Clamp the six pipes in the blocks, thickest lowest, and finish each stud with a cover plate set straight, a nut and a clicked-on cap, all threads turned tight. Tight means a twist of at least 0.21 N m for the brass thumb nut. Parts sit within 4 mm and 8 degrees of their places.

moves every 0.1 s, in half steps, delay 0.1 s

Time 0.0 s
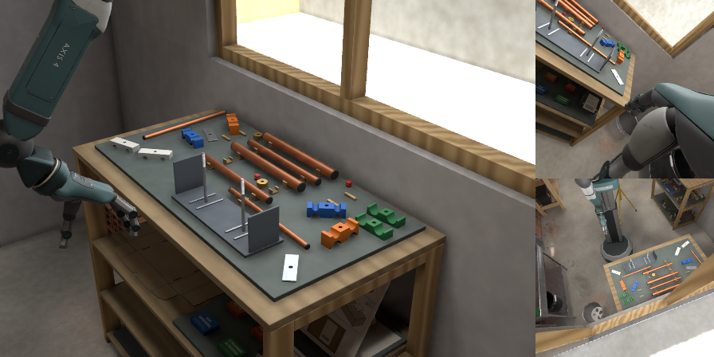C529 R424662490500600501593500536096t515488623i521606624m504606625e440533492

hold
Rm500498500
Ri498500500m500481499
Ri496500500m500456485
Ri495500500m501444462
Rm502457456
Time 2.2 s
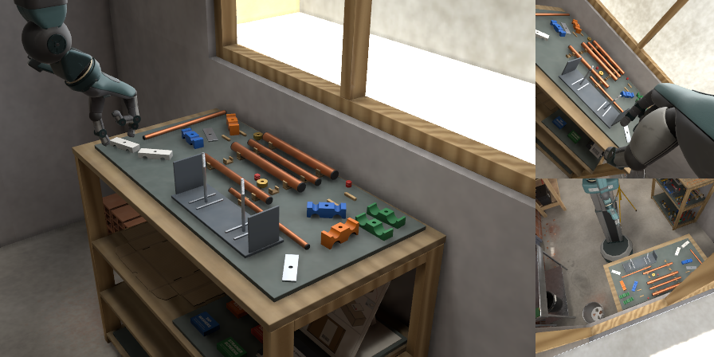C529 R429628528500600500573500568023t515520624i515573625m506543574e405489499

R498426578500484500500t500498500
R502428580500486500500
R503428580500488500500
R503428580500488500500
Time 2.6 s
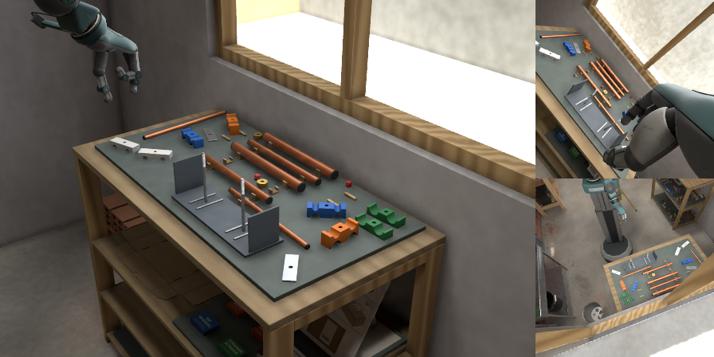C529 R429612544500600500565500576027t515517624i515576625m506544575e391479494

R504428581502488499500
R504428581502490499500
R504428581500490500500
R504428581500492500500
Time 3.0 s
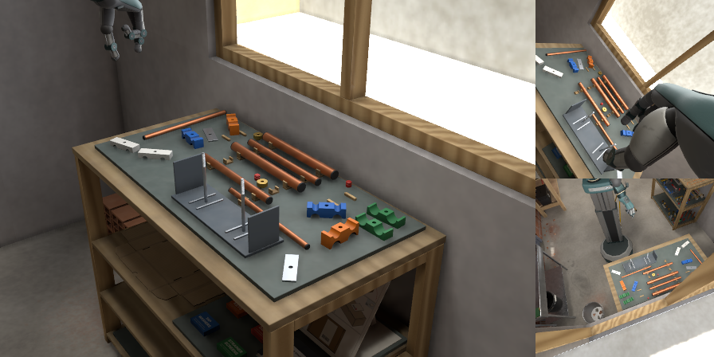C529 R430597561500600500559500581027t515517624i515576625m506544575e384476491

R505428579500492500500
R505430579500492500500
R504438568502494499500
R503452553502496499500
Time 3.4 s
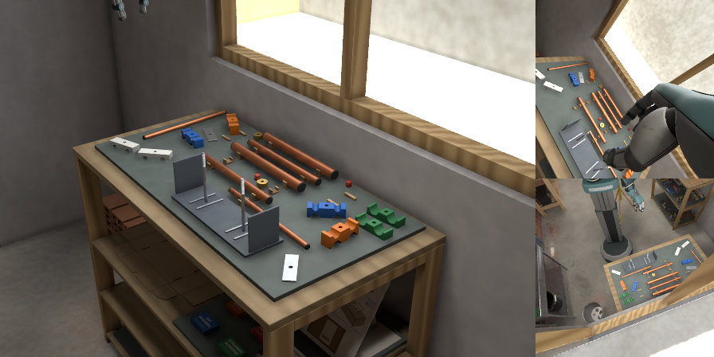C529 R432582577500600499554500584027t515517624i515576625m506544575e382476492

R501472531500496500500
R498488514500498500500
hold
hold
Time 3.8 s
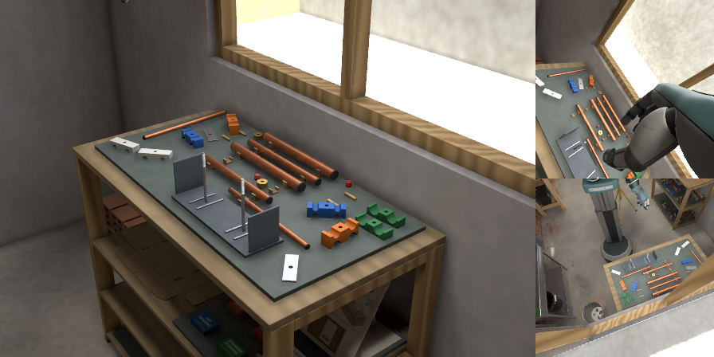C529 R432577583500600500552500586027t515517624i515576625m506544575e382476493

hold
R500502500
R502508499e500508500
R502516499e500516500
R499522498e499524498
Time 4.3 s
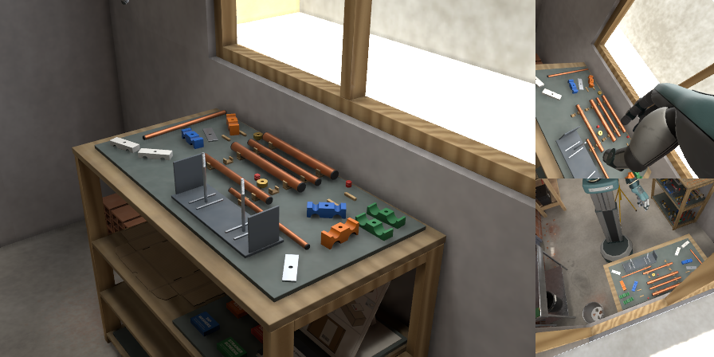C529 R432578583500600500552500585027t515517624i515576625m506544575e382477493

R500528500e499530498
R500536500e500538500
R500544500e500542500
R500550500e501544502
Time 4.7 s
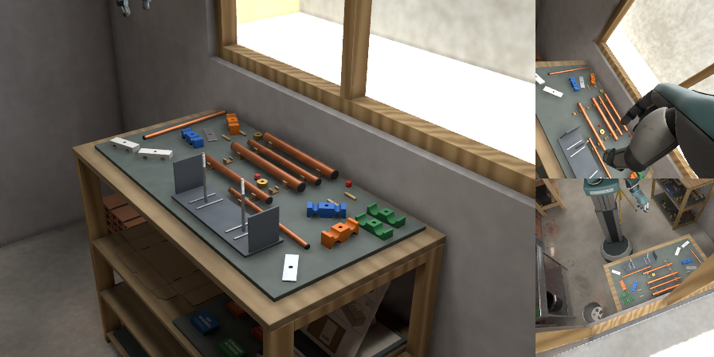C529 R432585583500600500552500585027t515517624i515576625m506544575e382483493

R500552500e502544504
R500548500e502542504
R500544500e500542500
R499540498e499542498
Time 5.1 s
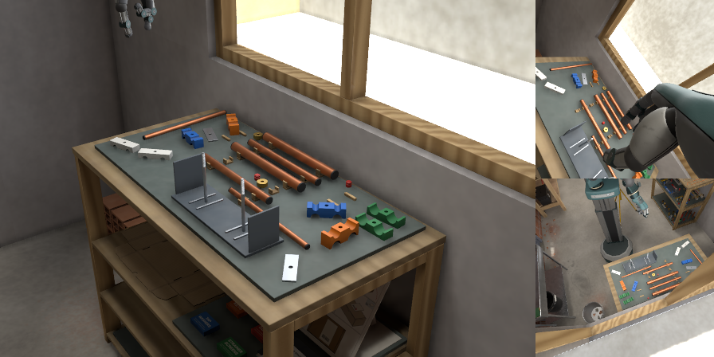C529 R432595583500600500552500585027t515517624i515576625m506544575e382492494

R499540498e499542498
R502542499e500542500
R502544499e501544502
R500542500e500542500
